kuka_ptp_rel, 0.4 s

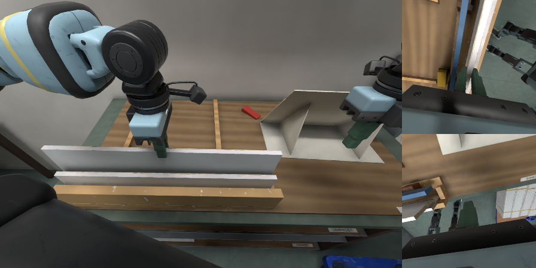R joints 132 40 -95 94 106 -99 37, 511 -219 1046, -8 -3 -100, 30 -95 0, 0. L joints 130 48 -90 127 108 -93 6, 373 181 1024, -6 -2 -100, -96 -29 6, 12. Torso joints 414. Base. Head 18 47. Camera 186 25 1320, 65 22 -73, 32 -95 0

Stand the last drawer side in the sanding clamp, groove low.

R: PTP_REL {A1 0.51, A2 -0.01, A3 0.24, A4 -0.02, A5 0.20, A6 -0.36, A7 0.07}
R: GRIP(0.2)
L: PTP_REL {A1 -1.28, A2 -0.36, A3 -3.20, A4 1.28, A5 -4.00, A6 3.20, A7 1.28}
L: GRIP(0.0)
SET_torso({t1 -2.9})
